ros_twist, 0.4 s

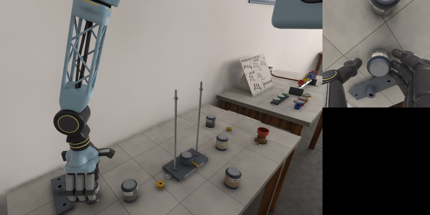R 645 329 51, 1 0 -100, -87 50 -1, 68, tips 0 -47 176, 30 44 178, 0 45 178, -30 44 178. Base. Camera 107 344 568, 79 -46 -42, -51 -86 -2

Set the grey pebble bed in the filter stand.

twist: {linear: {x: -0.008, y: 0.001, z: -0.002}, angular: {x: 0.00, y: 0.00, z: 0.00}}
gripper: {position: 0.068}
thumb: {thumb_x: 0.000, thumb_y: 0.000, thumb_z: 0.000}
index: {index_x: 0.000, index_y: 0.000, index_z: 0.000}
middle: {middle_x: 0.000, middle_y: 0.000, middle_z: 0.000}
ring: {ring_x: 0.000, ring_y: 0.000, ring_z: 0.000}
cmd_vel: {linear: {x: 0.000, y: 0.000}, angular: {z: 0.000}}
